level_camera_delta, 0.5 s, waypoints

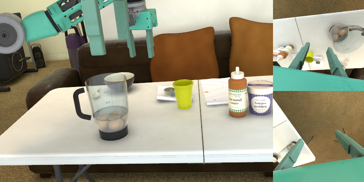R -54 103 550, 0 100 0, -32 0 -95, 104. L -11 246 981, 3 100 5, -88 0 48, 54. Base. Camera 530, -4 34 94, 99 11 0

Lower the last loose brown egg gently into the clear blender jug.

done
